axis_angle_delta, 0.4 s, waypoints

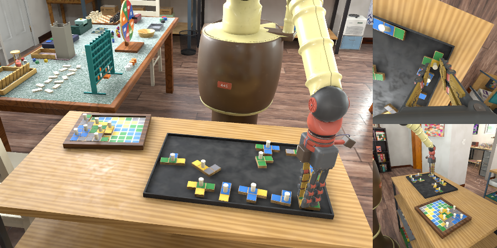R 683 413 44, 0 0 -100, 79 62 0, 28. Camera 1436 409 668, -78 -37 -51, -43 90 0

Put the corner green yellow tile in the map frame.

position: 0.0 -0.1 0.0; rotation: 0.44 -0.90 0.00 0.4; gripper: 0.0
